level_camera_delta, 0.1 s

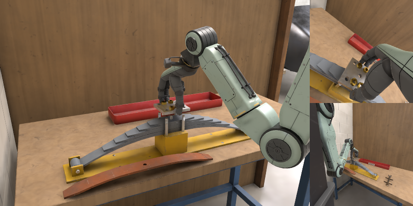R 57 337 876, -1 100 0, -41 -1 91, 82, tips 19 5 149, 31 106 150, 8 106 150, -13 52 68. Base. Camera 516, 0 35 94, 100 0 0

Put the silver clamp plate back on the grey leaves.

R500510499500500500485t501528498i499488500m499488499r500500500 B500500500
